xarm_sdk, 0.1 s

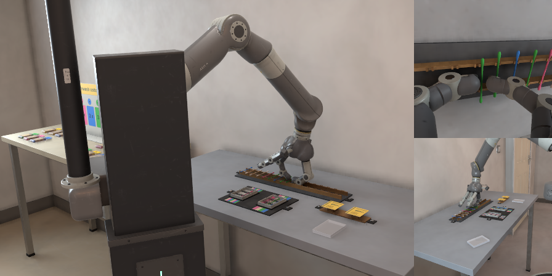R 285 -562 19, 23 12 -97, 86 45 26, 7, tips 0 -16 158, 30 123 159, 0 14 160, -30 123 158. Base. Camera -1118 135 580, 93 -26 -24, -28 -96 -5
arm.set_servo_cartesian([284.6, -562.3, 19.4, 165.0, 0.0, 117.6])
arm.set_gripper_position(41)
arm.move_thumb(0.0, -16.2, 157.5)
arm.move_index(30.3, 122.9, 158.6)
arm.move_middle(0.0, 14.4, 160.1)
arm.move_ring(-30.3, 123.3, 158.3)
base.move(0.0, 0.0, 0.0)

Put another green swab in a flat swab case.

arm.set_servo_cartesian([284.6, -562.8, 19.2, 165.0, 0.0, 117.6])
arm.set_gripper_position(0)
arm.move_thumb(0.0, -12.2, 157.5)
arm.move_index(30.3, 125.8, 155.8)
arm.move_middle(0.0, 9.4, 160.1)
arm.move_ring(-30.3, 124.4, 157.6)
base.move(0.2, 0.0, 0.0)
